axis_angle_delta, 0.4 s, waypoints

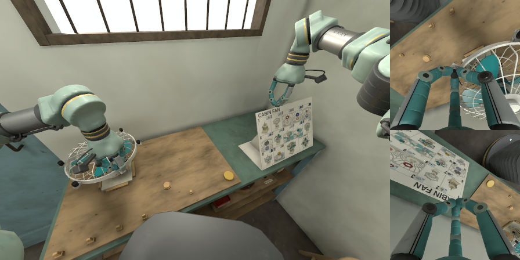R 640 -263 335, 0 0 -100, -50 86 0, 0, tips 0 -6 146, 7 5 147, -6 6 147. L 341 311 207, 0 0 -100, -51 86 0, 9, tips 0 12 146, 12 -6 146, -10 -6 146. Base. Camera 111 12 596, 76 10 -64, 13 -99 0

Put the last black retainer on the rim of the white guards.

right position: 0.0 0.0 0.0; thumb: 0.0 0.4 -0.2; index: -0.5 -0.3 -0.3; middle: 0.5 -0.2 -0.3
left position: 0.0 0.0 -1.1; gripper: 0.0; thumb: 0.1 -1.1 -0.6; index: -1.5 0.9 -0.9; middle: 1.3 0.7 -0.7
base: 0.0 0.0 0.0
